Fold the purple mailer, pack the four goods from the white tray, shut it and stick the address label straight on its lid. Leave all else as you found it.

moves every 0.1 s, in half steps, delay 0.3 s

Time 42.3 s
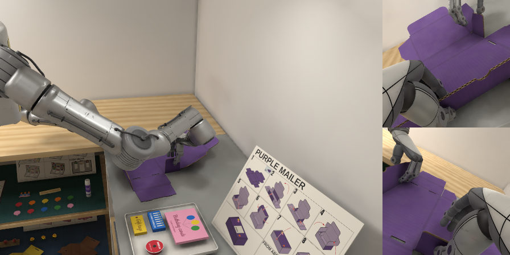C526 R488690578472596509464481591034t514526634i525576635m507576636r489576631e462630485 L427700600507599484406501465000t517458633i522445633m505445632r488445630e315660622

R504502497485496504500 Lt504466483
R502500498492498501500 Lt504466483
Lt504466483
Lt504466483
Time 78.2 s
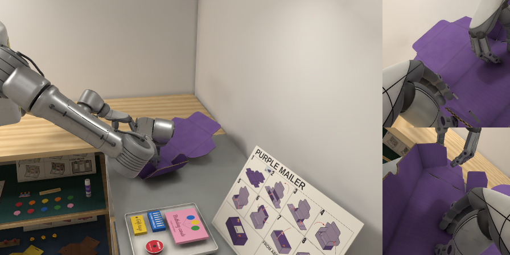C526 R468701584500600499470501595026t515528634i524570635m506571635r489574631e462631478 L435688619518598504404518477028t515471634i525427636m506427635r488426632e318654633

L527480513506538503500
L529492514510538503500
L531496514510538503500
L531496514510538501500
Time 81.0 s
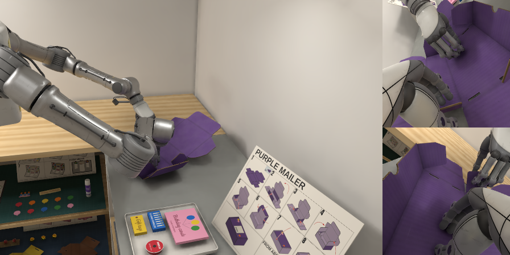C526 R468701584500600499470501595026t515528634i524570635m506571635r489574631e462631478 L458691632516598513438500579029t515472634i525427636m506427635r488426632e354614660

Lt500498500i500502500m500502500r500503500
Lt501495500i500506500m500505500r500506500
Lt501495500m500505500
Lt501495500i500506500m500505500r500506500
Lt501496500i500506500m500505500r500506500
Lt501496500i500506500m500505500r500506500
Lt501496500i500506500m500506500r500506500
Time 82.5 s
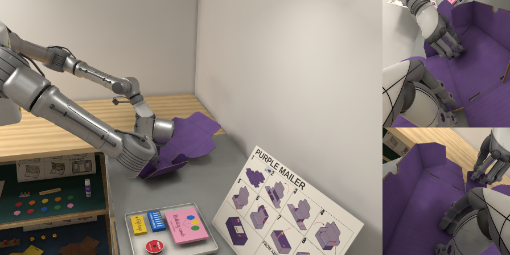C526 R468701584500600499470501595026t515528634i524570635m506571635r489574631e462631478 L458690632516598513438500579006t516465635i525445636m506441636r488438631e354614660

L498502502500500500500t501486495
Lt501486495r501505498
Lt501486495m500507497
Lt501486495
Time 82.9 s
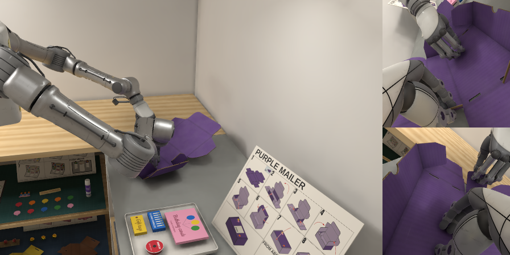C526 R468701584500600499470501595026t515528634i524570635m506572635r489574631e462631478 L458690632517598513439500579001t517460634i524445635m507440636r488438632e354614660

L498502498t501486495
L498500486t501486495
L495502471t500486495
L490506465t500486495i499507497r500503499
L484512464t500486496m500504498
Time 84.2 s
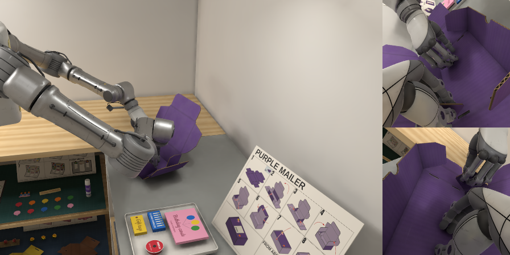C526 R468701584500600499470501595026t515528634i524570635m506572635r489574631e462631478 L454693622517598514436500577000t517459633i524445635m507443634r489441630e350620658

R498452498502512500500t496476502i501523502m500523502r500519502 Lt499487495
R500416500502518500500t495468500i500531500m500528501r500525501 L496502498t499487496m500502499
R500398496500520500500t496474498i500526498m500522499r500519500 Lt499488496
R501394492500522500500m500516498r500517498 Lt499488496
R504398484502524502500 Lt499487496
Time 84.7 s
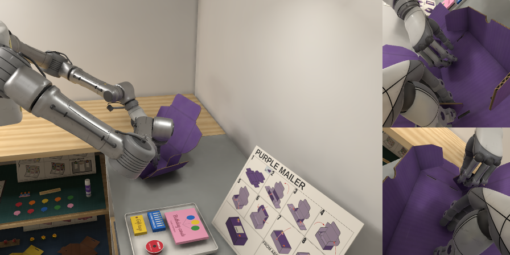C526 R468698584500600500474500597047t513519636i525582637m506583637r489583633e462630476 L454693622517598514436500577000t517459633i524445635m507443634r489441630e350620658

R509418459503530504500 Lt499487496
R515440427507534507500 Lt499487496
R520462404509536509500 Lt499488495
R521476392509536509500 Lt499488495
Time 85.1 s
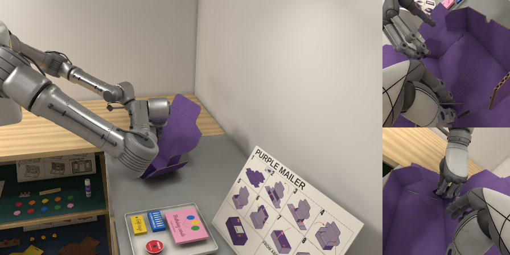C526 R469679583500600500488500599096t509494634i525608636m506606636r489605632e465626470 L454693622517598514436500577000t517459633i524445635m507443634r489441630e350620658

R522484388511536509500 Lt499488495
R520486388511536509500 Lt499488496m499502500
R519488391511536509500 Lt499488496
R518492397509536509500 Lt499488496
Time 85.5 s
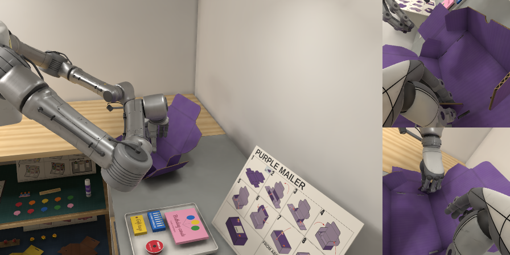C526 R472667566495600507515493599099t509494634i525608635m506609635r489609631e461625450 L454693622517598514436500577000t517459633i524445635m507443634r489441630e350620658

R512500413509536507500 Lt499487496r500502499
R506508430511536505500 Lt499487496
R500518452512538503500 Lt499487496
R496526467510538503500 Lt498487496r500501500
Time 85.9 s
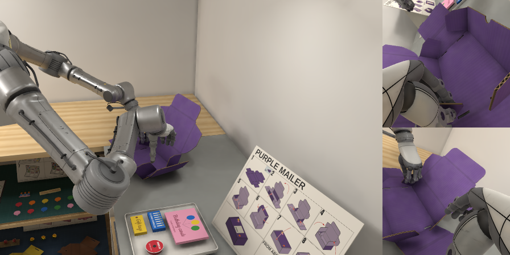C526 R476664546492598517538488592099t509494634i525608635m506609635r489609631e450624426 L454693622517598514436500577000t517459633i524445635m506443635r489441630e350620658

R493532477510538503500 Lt498487496
R490534479510538501500 Lt498488496
R490534481510538501500 Lt498488495i498509496
R490540483510536501500 Lt498488495
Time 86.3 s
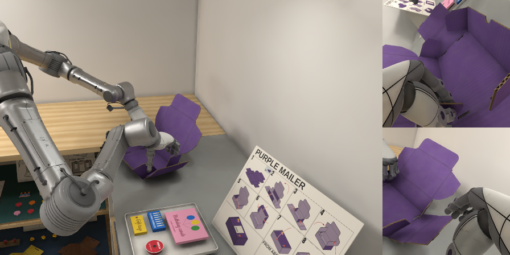C526 R478667533495596528564482575099t509494634i525608635m506609635r489609631e435631417 L454693622517598514436500577000t517459634i524445635m506443635r489441630e350620658

R486558496506530499500 Lt498488496m500503499
R482576512504522498500e422566549 Lt498488496
R477572527502516498500e437556555 Lt498488496
R474550535500512498500e449548556 L496504498t498487496
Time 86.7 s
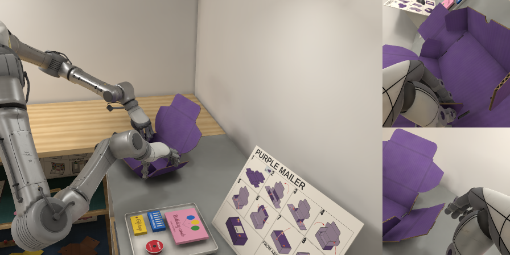C526 R477673529501593536581478554099t509494634i525608635m506609635r489609631e416646419 L454693622517598514436500577000t517459633i524445635m506443635r489441630e350620658

R473520537500508498500 L491514491500494502500t498487496r500502499
R474498535500506498500 L488526486498488504500t497487496
R481490528500504496500 L490530487497490508500t497488496
R486492518502502496500 L493524491496494514500t497487496r500501500e523498493
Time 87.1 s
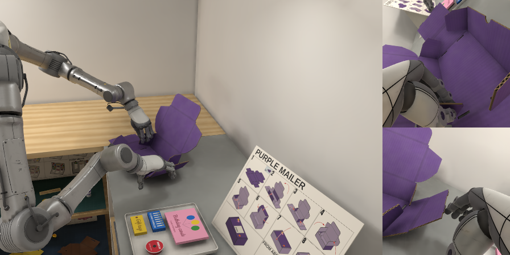C526 R473686534507593537588477542099t509494634i525608635m506609635r489609631e402658429 L454693622517598514436500577000t517459633i524445635m506443635r489441630e350620658

R488496513502502496500 L498520496494500519500t497487496e537484496
R489496511502502496500 L500518498493502521500t497487495m500502499e543482495
R488494513502504496500 L500518498493502521500t497487495
R490494513502504496500 L500518500492502519500t497487495
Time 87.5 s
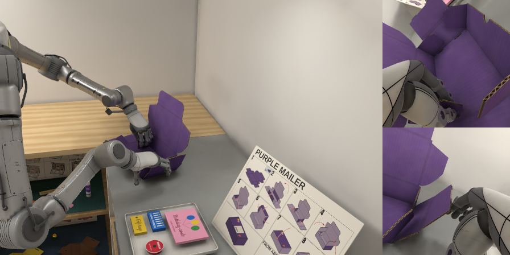C526 R469686539510592537588475539099t509494634i525608635m506609635r489609631e397662436 L452697620512598513432499573000t517459634i524445635m506443635r489442630e351622656

R488496513502504496500 L500520500490502519500t497487495i499508497m500501500
R489496511502502496500i499501500 L500524502490502519500t497487495
R489496511502502496500 L502524502490500519500t497486495
R488496513505504495500 L500526502490500519500t501484495m500502499
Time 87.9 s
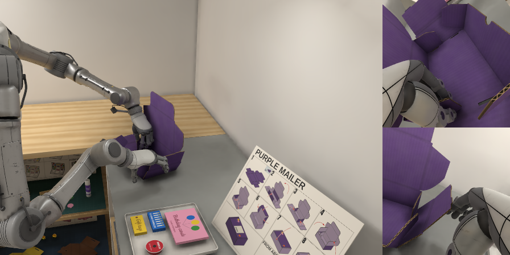C526 R467685542514591539589471536099t509494634i525608635m506609635r489609631e393664439 L452700620497600508433492574000t517459634i524446634m506444634r489443630e358619655

R483498522507508493500i500499500 L498526502t501484494
R476500531509512491500i501499500 Lt502483495
R471502537511514489500e423516555 Lt502483495i499506498
R469504539511516489500e428510550 Lt502483494
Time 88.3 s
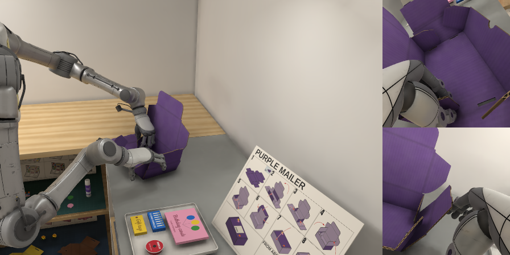C526 R465684544517590540589468533099t509493634i524610635m506609635r489609631e389666443 L452702619487599501435490575000t517461634i524447634m506446633r489443630e365619653

R469506537511516489500e441504541 Lt502483494
R474508535511514491500e456502533 L496526502t502483494
R488508533509510493500e489504523 Lt502483494
R506506533506506497500i501499501e524506515 Lt502483494
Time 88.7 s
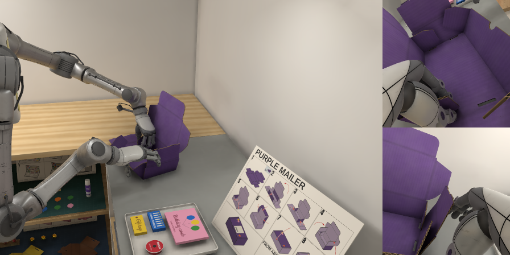C526 R460684551528585545589459522099t509493634i525609635m506609635r489609631e374669453 L452702619486599500435491575000t517461634i524447634m506446633r489443630e365619652

R524502531502502500500e558506507 Lt502483494
R537500529i501499501e578504501 Lt502483494
R541498525498498504500e585502500 Lt502483494
R541498525e571500509 Lt502483494
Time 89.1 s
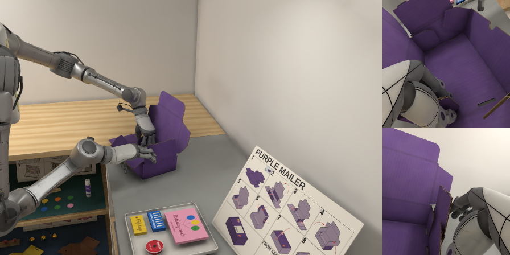C526 R457685558536580547588454512099t509493634i525609635m506609635r489609631e371670459 L452702619486599500435491575000t517461634i525448634m506446633r489443630e365619652

R536498522500498504500t500502500i500499499e550500516 Lt502483494
R530500520500498504500t500505501i500502499m500499500r500497500 Lt502483494
R519500512t500511502i499500500m500497500r500496500 Lt502483494
Rt500511503 Lt502483494
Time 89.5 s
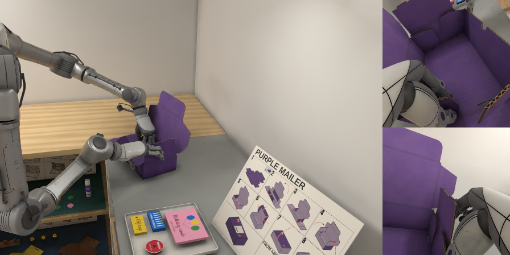C526 R465685564534581547589455512101t509492633i525608636m506609635r489609631e386670460 L452702619486599500435491575000t517461634i525448634m506446633r489444630e365619652

Rt500508502i500499501 Lt502483494
Rr500498500 Lt502483494
R502500502t500504500 Lt502483494
R508500503496496498500t500502500m500501500r500501500 Lt502483494
